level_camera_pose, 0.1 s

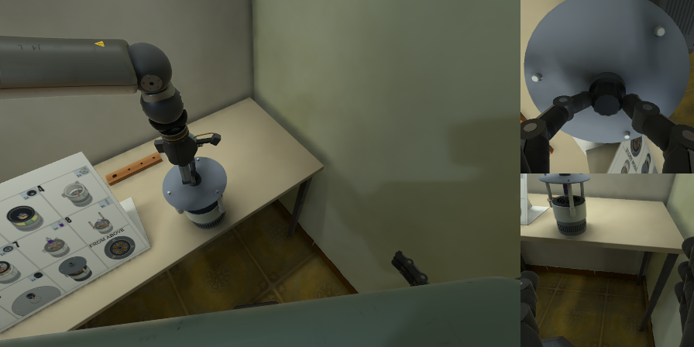R 261 547 86, -64 23 73, 73 -10 67, 126, tips 0 -75 145, 23 74 147, 0 74 147, -23 74 147. L -187 523 366, 0 100 -1, 13 -1 -99, 26, tips 0 22 145, 23 -100 132, 0 -21 147, -23 -102 129. Base. Camera 774, 0 82 57, 100 0 0
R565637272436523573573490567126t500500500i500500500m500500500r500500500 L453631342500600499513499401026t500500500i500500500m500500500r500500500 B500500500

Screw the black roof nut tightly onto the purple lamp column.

L453631342500600499511499401010t500494498i500499499m500512496r500503503
